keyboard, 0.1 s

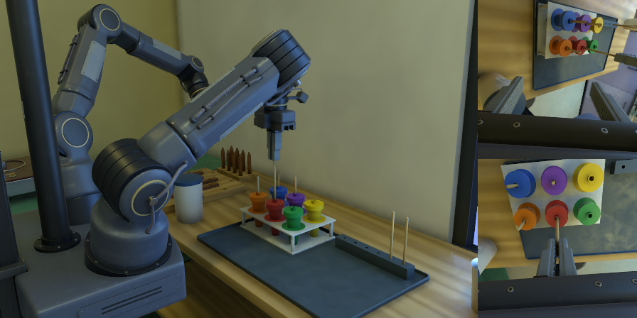R 78 346 1216, -3 100 -2, 58 0 -81, 4. L -71 321 1402, 38 76 -52, 45 -65 -62, 91. Base. Camera 1380, -1 28 96, 100 4 0

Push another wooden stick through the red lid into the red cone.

R> f4 x4
